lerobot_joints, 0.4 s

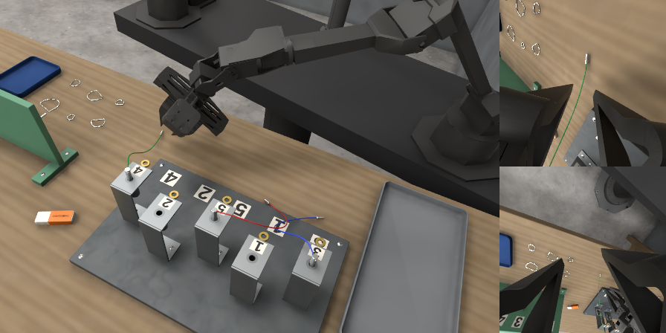R joints 37 -10 102 1 79 -9, 329 -262 1051, 11 11 -99, -72 69 -1, 46. L joints 47 44 58 10 44 59, 493 -30 906, 30 -50 -81, -21 80 -57, 26. Camera 833 384 1408, -55 -34 -76, -59 80 6
{"right_j1.pos": 37.2, "right_j2.pos": -9.6, "right_j3.pos": 102.1, "right_j4.pos": 1.0, "right_j5.pos": 78.5, "right_j6.pos": -9.2, "right_grip.pos": 70, "left_j1.pos": 46.9, "left_j2.pos": 44.2, "left_j3.pos": 57.6, "left_j4.pos": 10.4, "left_j5.pos": 43.8, "left_j6.pos": 59.1, "left_grip.pos": 39}

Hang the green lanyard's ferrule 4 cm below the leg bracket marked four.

{"right_j1.pos": 37.1, "right_j2.pos": -9.6, "right_j3.pos": 102.1, "right_j4.pos": 1.0, "right_j5.pos": 78.5, "right_j6.pos": -9.2, "right_grip.pos": 70, "left_j1.pos": 46.9, "left_j2.pos": 44.8, "left_j3.pos": 57.4, "left_j4.pos": 10.9, "left_j5.pos": 43.7, "left_j6.pos": 58.5, "left_grip.pos": 35}
